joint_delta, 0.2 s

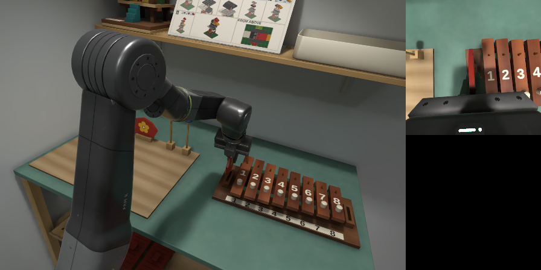R joints 8 26 83 6 48 -14, 600 -117 113, 39 2 -92, 5 -100 0, 7. Torso joints 264. Base. Camera -81 -255 606, 80 30 -51, 40 -91 9

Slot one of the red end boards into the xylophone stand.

R500503502500495500493
